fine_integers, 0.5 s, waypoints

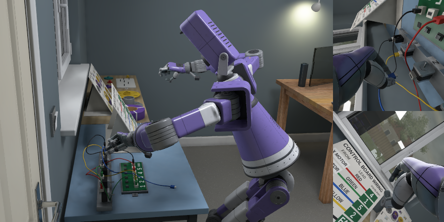R 468 -424 334, 71 -7 -70, 65 44 62, 14, tips 17 27 106, 17 67 108, 7 43 74, -10 40 66. L 574 162 138, 81 32 -50, -39 92 -4, 3, tips 17 -35 125, 15 -60 125, 7 -45 62, -10 -43 56. Base. Camera 0 1576 843, 20 -92 -32, -97 -22 3
46780,-42389,33448,12922,20110,4551,1384,1746,2660,10644,1715,6747,10776,665,4341,7431,-989,4047,6618,57386,16168,13808,-4359,20512,2013,299,1734,-3468,12486,1549,-6036,12534,654,-4499,6245,-1025,-4261,5611,0,0,0

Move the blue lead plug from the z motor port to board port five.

46740,-42402,33442,12921,20108,4554,1401,1676,2619,10673,1713,6811,10745,665,4345,7444,-989,4055,6618,49772,9998,17725,-6295,19098,-66,0,1784,-4912,12059,1747,-4649,12043,650,-4507,6246,-1023,-4265,5603,-3,2,-1
